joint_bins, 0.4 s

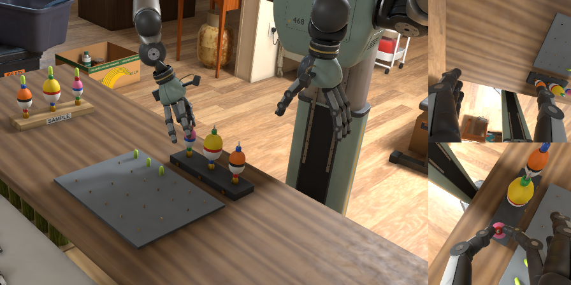R joints 96 69 -119 118 -56 19 116, 369 -241 131, -20 46 -86, 92 38 -1, 10, tips 0 -16 145, 23 90 139, 0 11 147, -23 90 138. L joints 132 31 -125 104 -71 32 -113, 527 189 346, 0 0 -100, 0 -100 0, 126, tips 0 76 145, 23 -74 147, 0 -74 147, -23 -74 147. Torso joints 798. Base. Camera 1560 603 844, -75 -47 -46, -57 82 8

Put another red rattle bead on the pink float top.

128 128 128 127 128 129 127 25 128 124 129 128 129 128 128 134 130 128 128 128 128 128 128 128 128 128 128 255 128 128 128 128 128 128 128 128 128 128 128 128 128 128 128 128
